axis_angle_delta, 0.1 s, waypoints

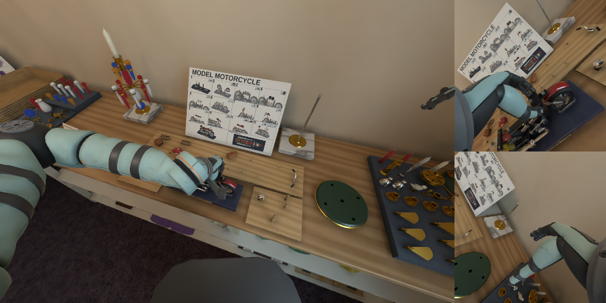R 377 -456 1148, 0 0 -100, 100 0 0, 81, tips 13 -10 103, 18 89 104, 3 90 105. L 409 19 900, 3 -4 -100, -93 37 -4, 28, tips 13 -19 104, 20 -59 105, 6 -59 105. Base. Head -2 44. Camera 139 -4 1363, 62 -2 -78, -3 -100 0

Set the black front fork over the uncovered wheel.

right position: 0.0 0.0 0.0; rotation: -0.85 -0.52 -0.14 0.3
left position: 0.0 0.0 -0.6; rotation: 0.00 -0.45 0.89 0.1; gripper: 1.4; thumb: 0.1 -0.8 -0.2; index: 0.0 0.4 -0.1; middle: 0.0 0.4 -0.2
base: 0.0 0.0 0.0
head: 0.1 0.0
